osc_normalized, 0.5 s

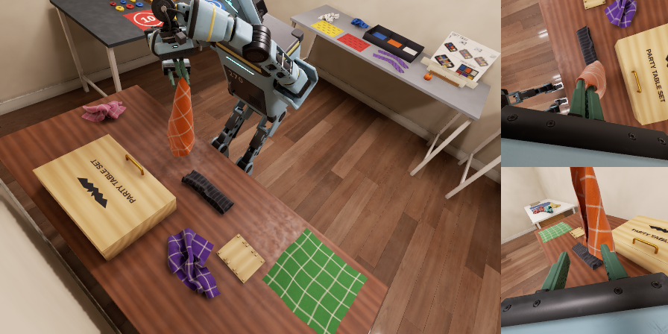R 439 -81 311, 49 85 -21, 87 -50 0, 50. L 544 57 453, 2 43 -90, 86 -47 -20, 2. Base. Camera 1074 667 1005, -57 -29 -76, -63 75 19

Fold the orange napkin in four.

[0.028, 0.053, 0.028, 0.000, 0.000, 0.000, 0.46, 0.000, 0.000, 0.000, 0.000, 0.000, 0.000, 1.00, 0.000, 0.000, 0.000]
